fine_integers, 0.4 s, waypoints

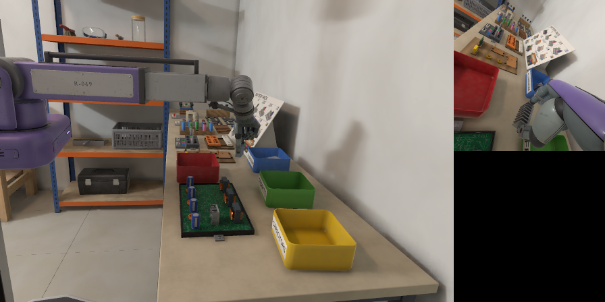R 709 -32 142, -1 0 -100, 56 83 -1, 17, tips 15 21 122, 16 73 123, 7 32 70, -8 29 64, -17 31 57. Base. Camera 372 -958 417, 28 92 -28, 96 -28 6
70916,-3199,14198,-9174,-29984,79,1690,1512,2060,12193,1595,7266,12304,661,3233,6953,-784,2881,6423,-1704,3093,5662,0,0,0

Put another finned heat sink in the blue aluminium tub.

81541,8405,14126,-14278,-28003,-49,163,1939,5954,10550,2131,3213,10788,658,3195,7029,-811,2861,6356,-1652,3093,5742,-2,8,1
